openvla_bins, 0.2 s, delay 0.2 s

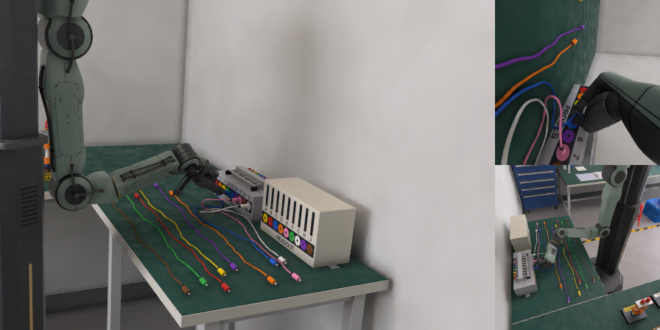R -94 87 2001, 68 55 49, -42 -27 87, 0, tips 14 52 146, 24 58 148, 8 52 79, -13 49 70. Base. Camera 663, 8 -96 -26

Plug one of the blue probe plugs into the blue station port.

128 129 129 128 128 128 0 127 126 129 128 129 129 128 128 130 128 129 129 128 128 128
